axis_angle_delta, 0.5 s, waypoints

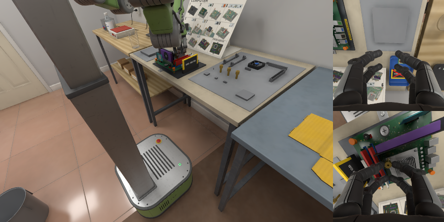R 390 96 872, 0 0 -100, 36 93 0, 14, tips 18 -15 146, 18 15 146, -18 8 145, -18 -6 145. L 460 398 952, 0 0 -100, 4 100 0, 28, tips 18 22 146, 18 -22 147, -18 -23 147, -18 22 146. Base. Camera -132 -549 1193, 37 65 -66, 80 -59 -13

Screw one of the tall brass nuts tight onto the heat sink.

right position: 0.1 0.9 0.0; rotation: 0.01 0.00 1.00 29.3; gripper: 0.0; thumb: 0.0 1.1 -0.4; index: 0.0 -1.7 -0.7; middle: 0.0 -1.4 -0.6; ring: 0.0 1.3 -0.6
left position: 0.0 0.0 0.0; gripper: 2.8; index: 0.0 0.1 0.0; middle: 0.0 0.0 0.0; ring: 0.0 0.0 0.0
base: 0.0 0.0 0.0
